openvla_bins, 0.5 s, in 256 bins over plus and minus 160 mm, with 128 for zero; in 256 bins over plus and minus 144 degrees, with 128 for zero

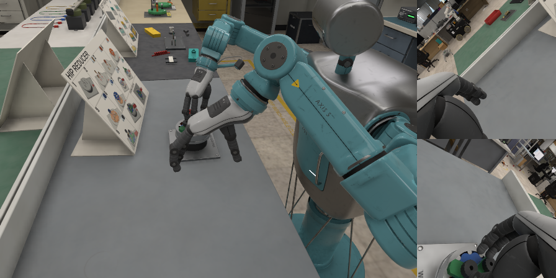R -31 -72 854, -3 81 58, -57 47 -68, 28, tips 15 26 124, 24 67 125, 6 73 127. L -2 39 542, -4 81 58, 98 -7 16, 96, tips 15 12 123, 21 -106 124, 4 -106 125. Base. Camera 1409, 3 -81 -58

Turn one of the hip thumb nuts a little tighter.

113 127 126 130 95 104 69 128 128 128 128 128 128 128 128 128 128 128 128 128 128 128 255 128 128 128 128 128 128 128 128 128 128 128 128
